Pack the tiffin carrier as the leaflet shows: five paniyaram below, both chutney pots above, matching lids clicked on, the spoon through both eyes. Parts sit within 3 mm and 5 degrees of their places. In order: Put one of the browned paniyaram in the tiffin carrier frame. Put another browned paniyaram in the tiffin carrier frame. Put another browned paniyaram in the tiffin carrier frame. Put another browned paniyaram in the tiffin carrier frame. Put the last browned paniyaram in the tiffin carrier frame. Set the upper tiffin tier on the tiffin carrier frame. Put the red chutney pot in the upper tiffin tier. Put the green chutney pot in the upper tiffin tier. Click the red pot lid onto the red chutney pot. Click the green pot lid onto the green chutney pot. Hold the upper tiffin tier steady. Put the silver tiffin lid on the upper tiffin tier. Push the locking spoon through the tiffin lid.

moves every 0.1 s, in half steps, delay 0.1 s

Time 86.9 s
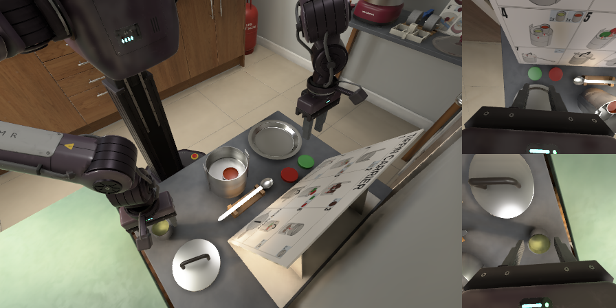C552 R454651301500600500408500460062e391543296 L557620359508599491420500439039e537524435

hold
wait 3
R498500501500500500478
hold
R500498503
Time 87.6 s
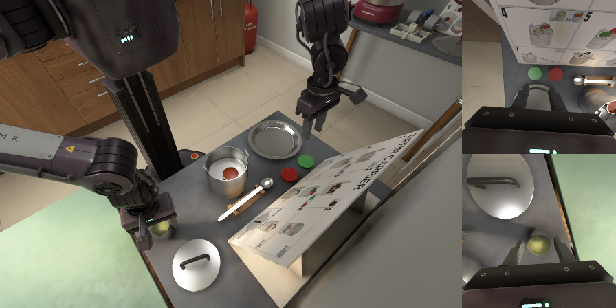C552 R454651301500600500408500460062e391543296 L557620359508599491420500439039e537524435

hold
hold
hold
hold
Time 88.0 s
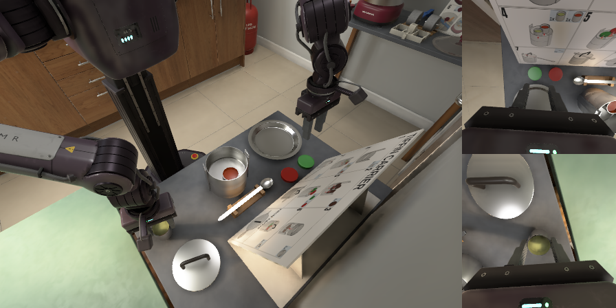C552 R454651302500600500408500460047e391543296 L557620359508599491420500439039e537524435

hold
R498492501500500500504
R498480501
R500454503
R501422504
R507402513
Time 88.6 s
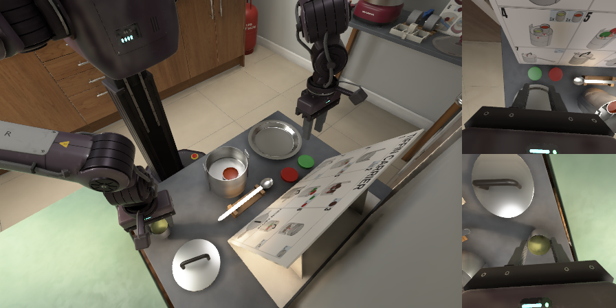C552 R454644302500600500408500460047e387540296 L557621359508599491420500439039e537524435

R516400523
R529410536e529450509
R542426551e548442512
R554444565e565454512
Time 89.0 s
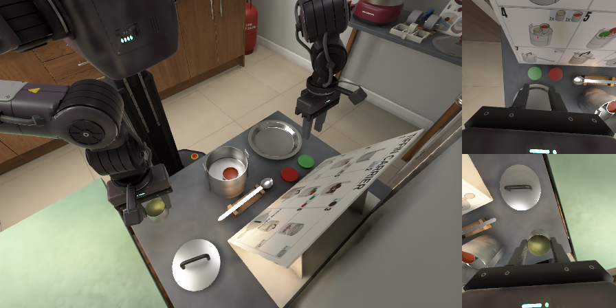C552 R460622309500600500408500460047e391529298 L557621359508599491420500439039e536525435

R561466574e582458517
R565484579e587466521
R566496581e591486523
R566500581e590498526
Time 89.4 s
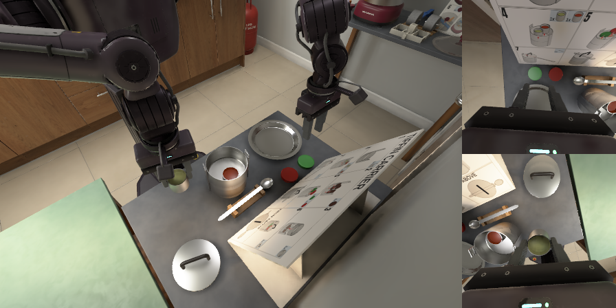C552 R475617326500600500408500460047e410522302 L557621360508599491420500439039e537525435

R565502579
R565502579
R562502579
R550500562
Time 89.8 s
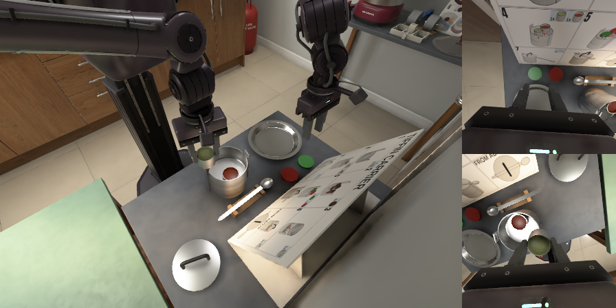C552 R488618341499600500408500460047e429523310 L557621360508599490420500439039e536525435

R531500539
R513500518
R501500504
R497498500
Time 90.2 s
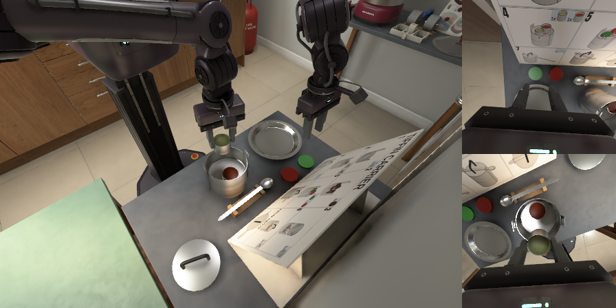C552 R494618349500600500408500460047e434524313 L557621360508599490420500439039e536525435

hold
hold
hold
hold
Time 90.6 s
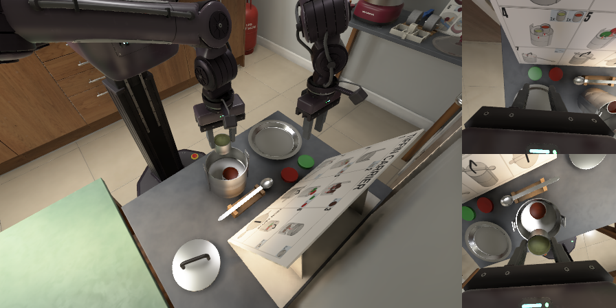C552 R494618349500600500408500460047e434524313 L557621360508599490420500439039e536525435

R494498499
hold
hold
hold
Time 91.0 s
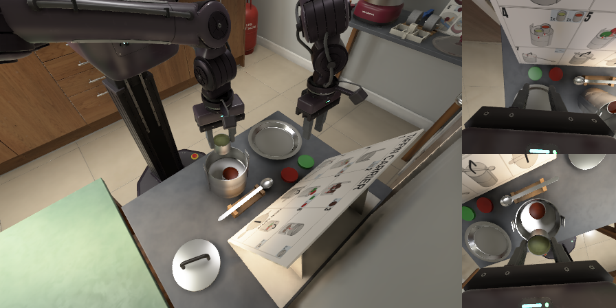C552 R494618349500600500408500460047e434524313 L557621360508599490420500439039e536525435

R497510500
R497526500
R497554500e516526501
R499574498e522538504
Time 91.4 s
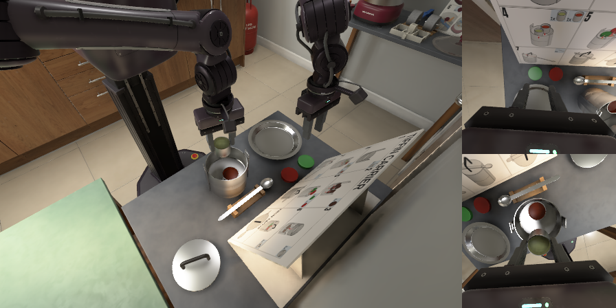C552 R494625349500600500408500460047e435527313 L557620360508599490420500439039e537524435

R499570498e518538502
R498552501
R497532502
R496516501
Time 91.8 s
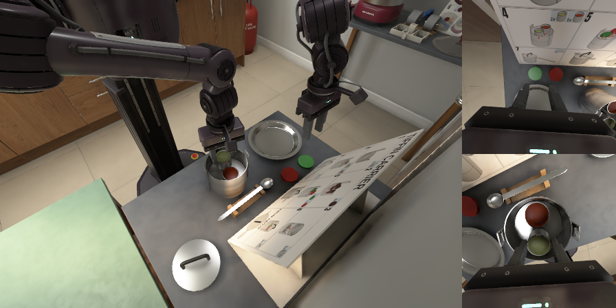C552 R494637348500600500408500460047e438534313 L557621360508599490420500439039e537524435

hold
R497500500
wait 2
R498498501500500500510 L497498500500500500527
R498498501500500500507
hold
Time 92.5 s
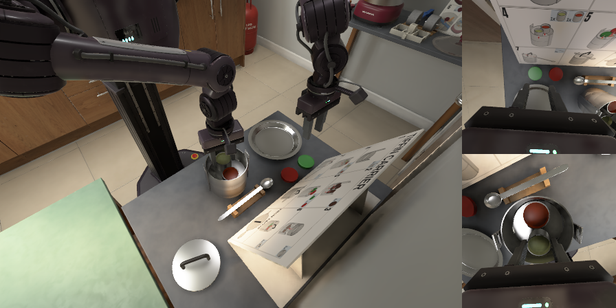C552 R494638349500600500408500460047e438534313 L557620360508599490420500439039e537524435

R497498500
hold
hold
hold
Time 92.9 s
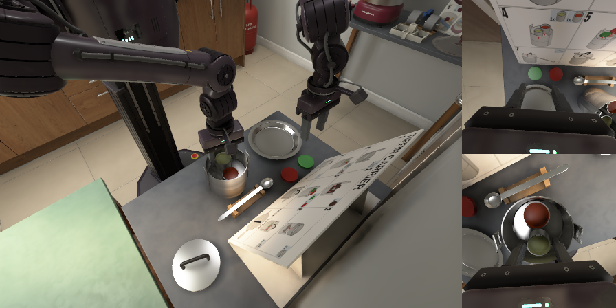C552 R494638348500600500408500460054e438534313 L557620360508599490420500439066e537524435

hold
L496500501
R498488501 L493506497
R497474500499498498500 L489514491
R496450495499490498500 L476534478
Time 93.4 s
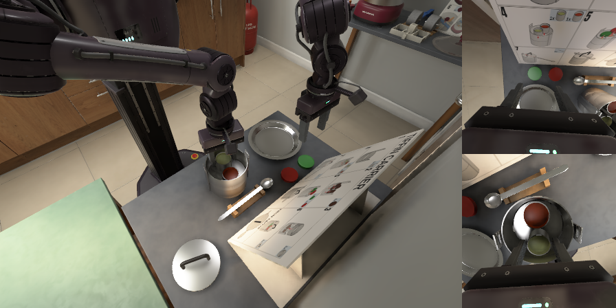C552 R494636348500600500408500460054e438533313 L557622359508599490421500439066e537525434

R492434486500480500500 L464554467
R486442456500472500500 L459564460
R479462426500466500500 L462568461
R477482410501466502500e453478480 L468570469
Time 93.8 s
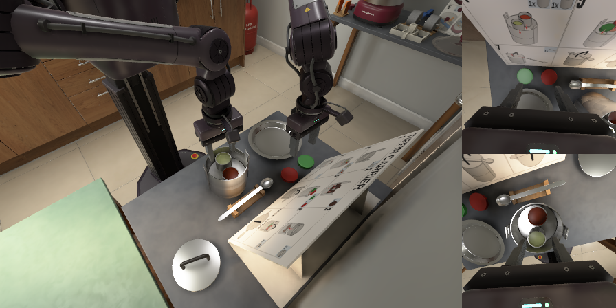C552 R493624342501600500417500445054e430525310 L550634352507599491420500439066e535534424

R476496406501466502500e461486484 L478568479
R476504406500466500500e464492484 L490548493
R476504406499466498500 L497524500
R476502406499466498500 L498508504
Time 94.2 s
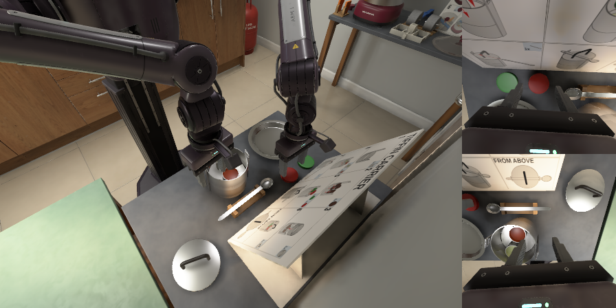C552 R488624320500600501434501425054e420522306 L546647347507599491420500439066e534540419

R475504407498466501500e474514484
R476504406498466501500e479520485
R476504406500466500500e482524486
R476504409499466498500e486522488
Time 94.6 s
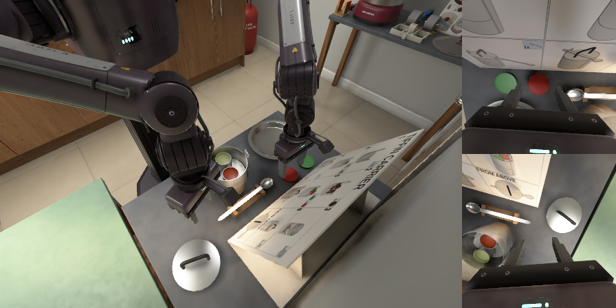C552 R483625299500600500456500410054e413525302 L546648348508599490420500439066e534541419

R479504416499468498500e493524490
R485502442498476501500e501520494
R491500470498486501500
R497498490
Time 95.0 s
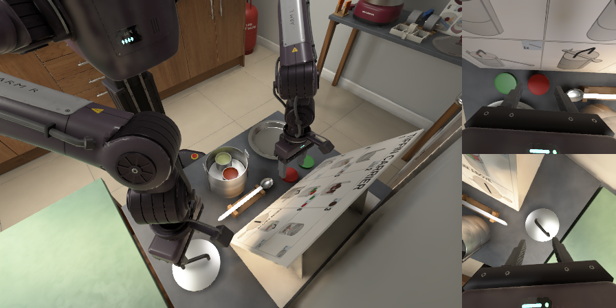C552 R479626282500600501476500403054e411529301 L546648347508599491420500439066e534540419

hold
R500498503
hold
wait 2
R499498506
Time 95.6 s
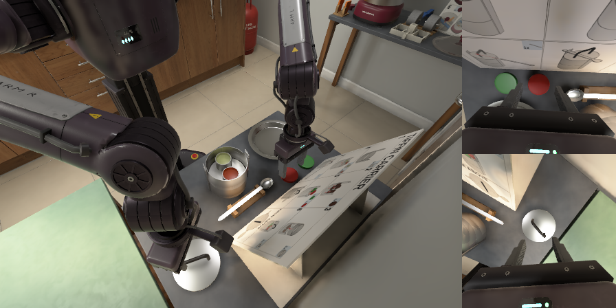C552 R479626281500600500477500403054e412529301 L546648347508599491420500439066e534540419

hold
hold
R500498503
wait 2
L500506503
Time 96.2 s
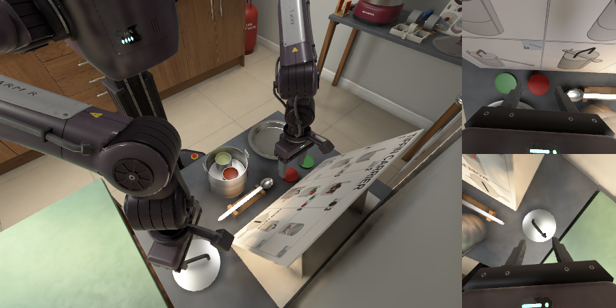C552 R479626282500600500477500403054e412529301 L546648347508599491420500439066e534540419

L500516503
L500528503
L498536501
L500528503
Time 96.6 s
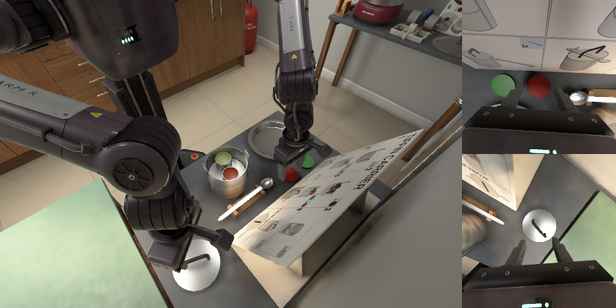C552 R479626282500600500477500403054e412529301 L546654347508599491420500439066e533544417

L500518503
hold
hold
hold
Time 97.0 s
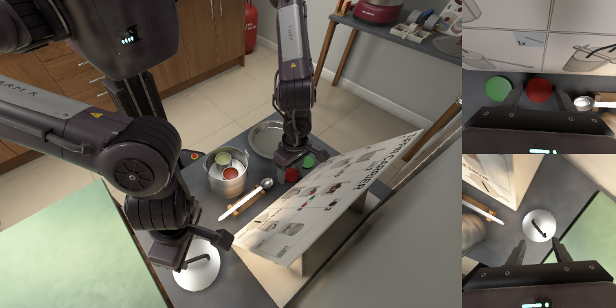C552 R479626282500600500477500403054e412529301 L546656347508599491420500439066e533546417

R500498503500500500480 L500498503500500500460
L500498503500500500460
L498500501500500500460
hold
R497498502 L498498504
L498498504498500501460
L500498503498500501490
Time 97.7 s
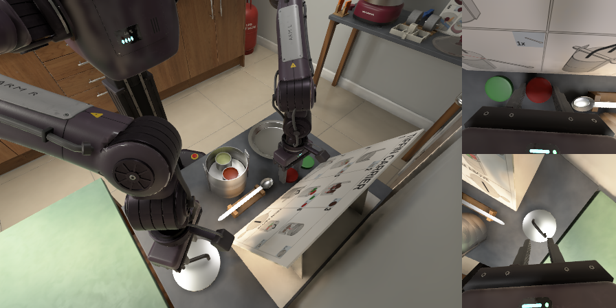C552 R479626282500600500477500403034e412529301 L546656347507599491420500439053e533546417

L500498503500500500490
R500502503500496500500 L500492503500500500490
R500508503500486500500 L500478503
R500514503500476500500 L498452501
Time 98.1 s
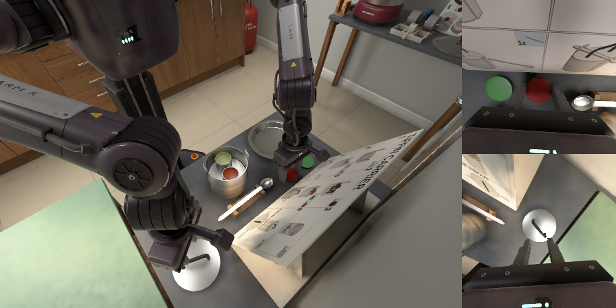C552 R479627282500600500479500402034e412529301 L546655347507599490420500440052e534545418

R500518503499470498500e509518499 L497420502500502500500e500452507
R497522502499466498500e508522497 L488404501502506499500e496440508
R497522502500464500500e510520497 L472402496500510500500e491442509
R497522502500464500500e512524499 L450414489500510500500e490454500
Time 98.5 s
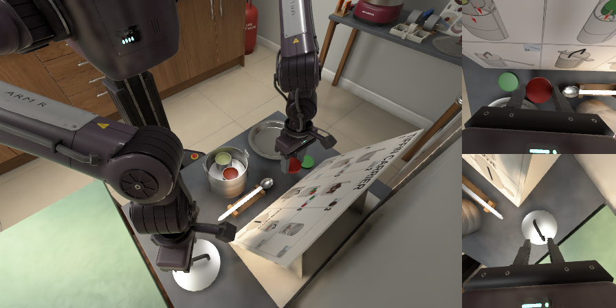C552 R479631282500600500503500400034e412532300 L544638347507599490418500442052e534532422

R500522503500464500500e512522499 L428434486500510500500e485470486
R498520501500468500500 L412456480503512500500e478478474
R498516501500476500500 L404474476501512502500e476488463
R498510501499484498500e507512500 L398484475500510500500e473492460
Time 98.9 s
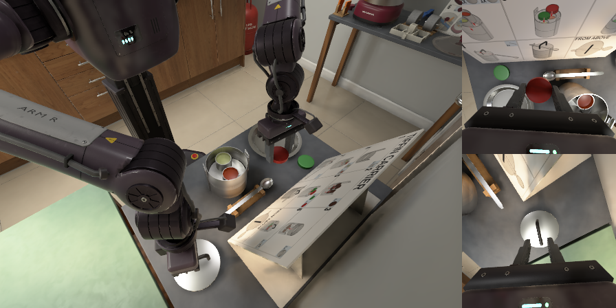C552 R479636282500600500529500404034e414535300 L528625343506599490414500449052e530526418

Re504512499 L399486477500510500500
R498498504 L403496479500512500500
R500496503500500500500 L410514481498512501500
L436528487498508501500
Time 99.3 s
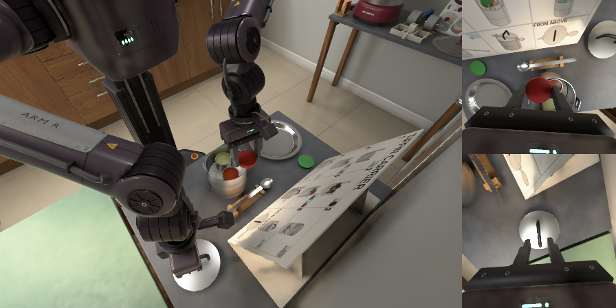C552 R479637282500600500534500406034e413536300 L506624337506599489410500457052e524526409

L471528494500506500500
L494520502
hold
L501500504
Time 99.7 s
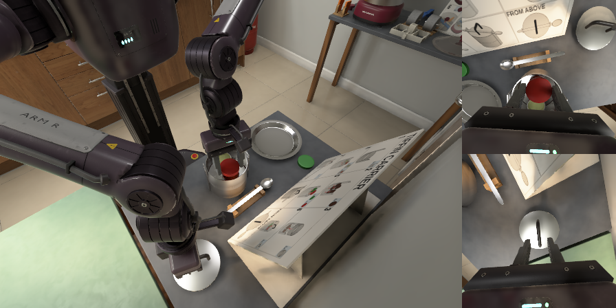C552 R479637282500600500534500406034e413536300 L500629335505599489408500460052e522529406

hold
hold
hold
hold
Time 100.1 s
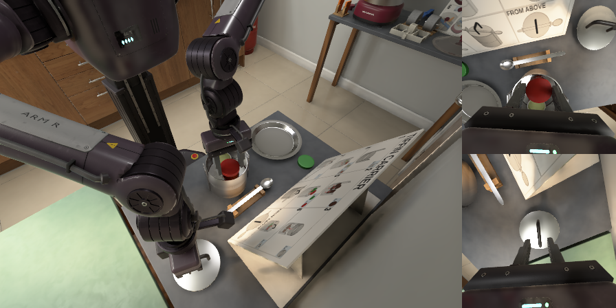C552 R479637282500600500534500406034e413536300 L500629335505599489408500460052e522529406

hold
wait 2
L501502502
L501508502
L501520502
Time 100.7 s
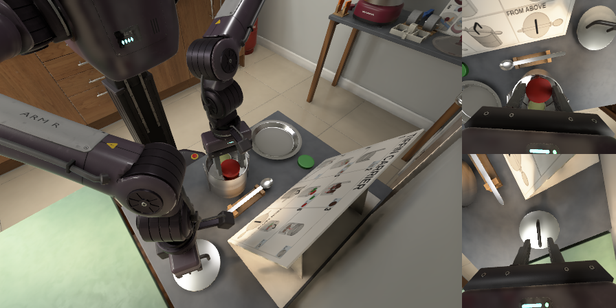C552 R479637282500600500534500406034e413536300 L500630335505599489408500460052e522529405

L500530503
L500526503
L500520503
L501516504
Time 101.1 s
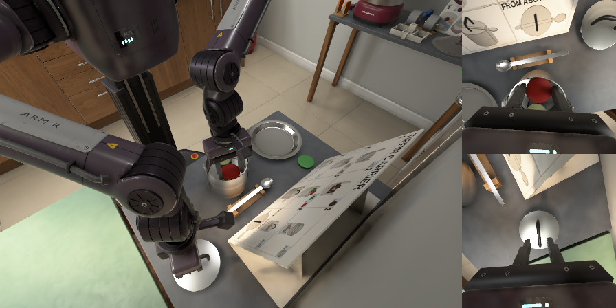C552 R479637282500600500534500406034e413536300 L500636335505599489408500460052e522533404

L500514503
hold
R500500503
L500504503
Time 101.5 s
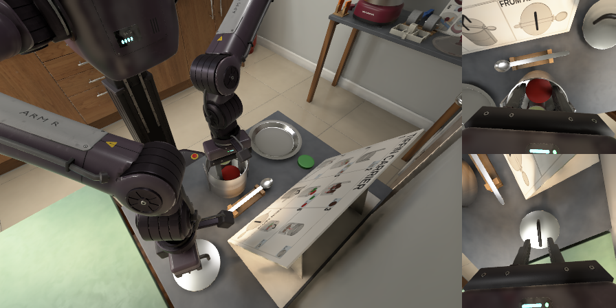C552 R479637282500600500534500406034e413536300 L500637335505599489408500460052e522533404

L499500506
L499498506
hold
hold
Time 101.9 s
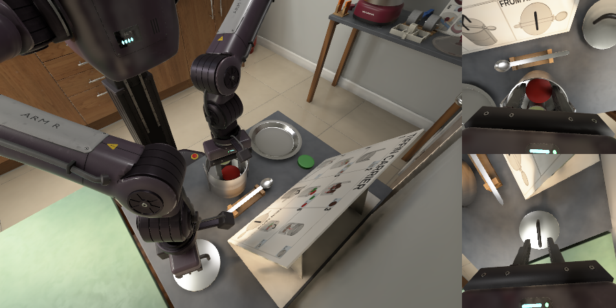C552 R479637282500600500534500406034e413536300 L500637335505599489408500460052e522533404

hold
hold
L501498504
hold
hold
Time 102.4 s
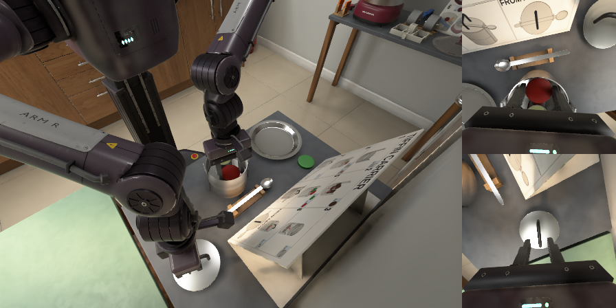C552 R479637282500600500534500406034e413536300 L500637336505599489408500460052e523533404

hold
L500498503500500500510
L500498503500500500505
hold
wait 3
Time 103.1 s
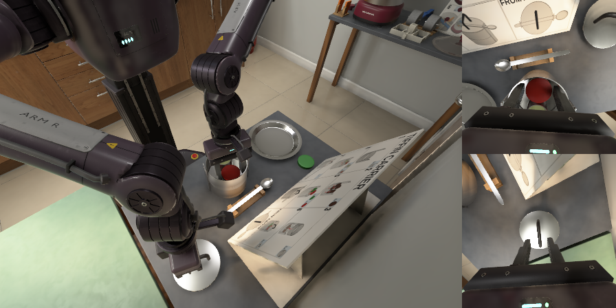C552 R479637282500600500534500406034e413536300 L500636336505599489408500460057e522533404

L500494503
L500484503
L501464504
L504440505
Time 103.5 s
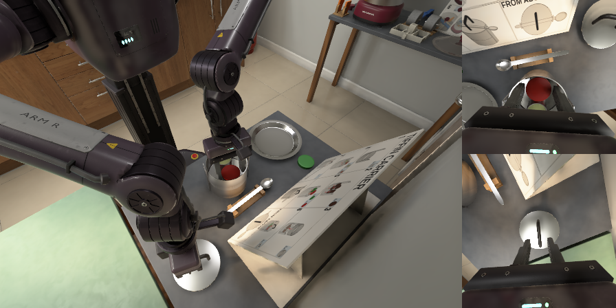C552 R479637282500600500534500406034e413536300 L500633336505599489408500460057e523531405

L518432512498498501500
L542436521e514460537
L566462529500498500500e519472540
L582498535500496500500
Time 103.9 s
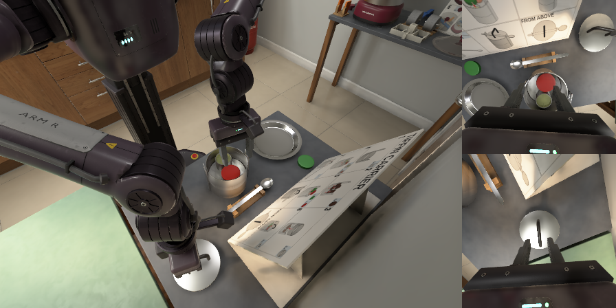C552 R479637282500600500534500406034e413536300 L509620339505599488409500459057e526523414

L586522537
L586532537500498500500
L584534538
L584532538500498500500
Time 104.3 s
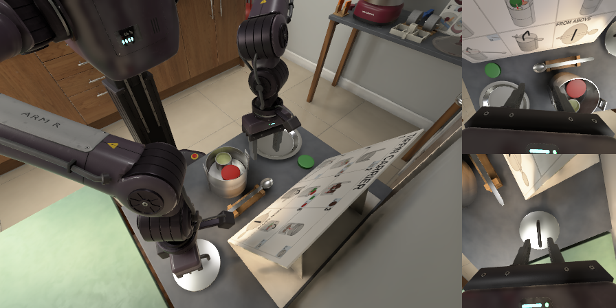C552 R479637282500600500534500406034e413536300 L528627347505599489409499458057e533526423

L584532538
L584532538499496498500
L584534538
L583534536500498500500e515536517
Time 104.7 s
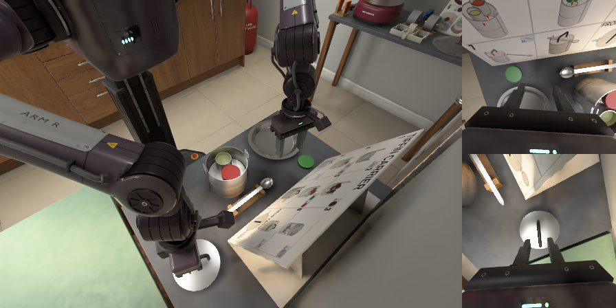C552 R479637282500600500534500406034e413536300 L547634355505599489410500456057e537531430

L576540534500498500500e513542511
L563552529e511556505
L541552520500498497500
L517536510
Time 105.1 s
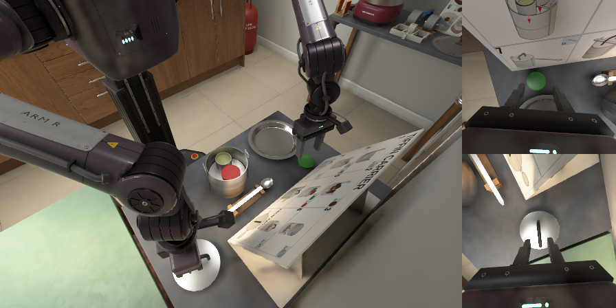C552 R479637282500600500534500406034e413536300 L561645361505599489411500454057e539541433

L501516502
L496504501
hold
hold
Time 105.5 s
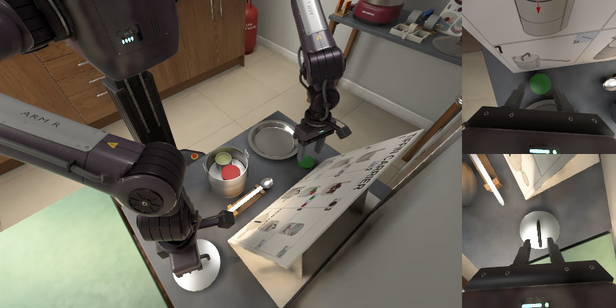C552 R479637282500600500534500406034e413536300 L562648361506599489411500454057e539542432

hold
hold
hold
L497498500
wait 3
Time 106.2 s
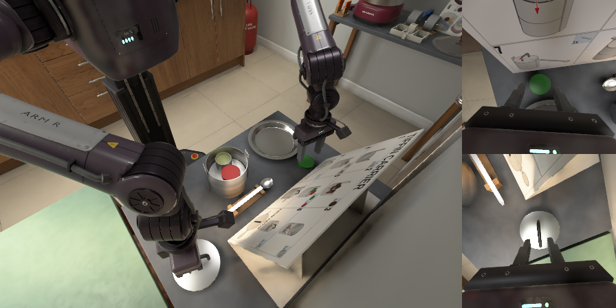C552 R479637282500600500534500406034e413536300 L562648361506599489411500454057e539542432

L498506501500500500508
L498516501
L498528501
L498534501
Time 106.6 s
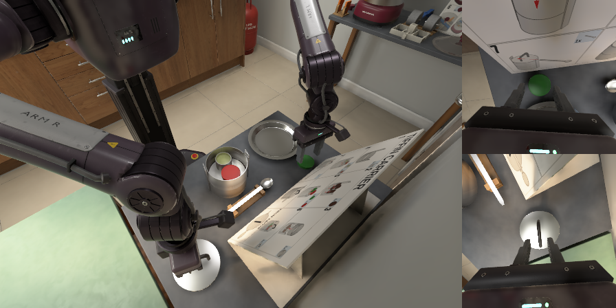C552 R479637282500600500534500406034e413536300 L562651361506599489411500454063e539544431

L500528503
L500516503
L500508503
hold
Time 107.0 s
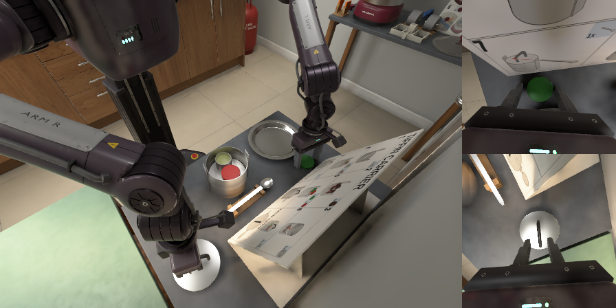C552 R479637282500600500534500406034e413536300 L562656361506599489411500454065e539547430

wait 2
L498498501498500501460
L497498502498500501460
L497498502500500500460
L498498501500500500460
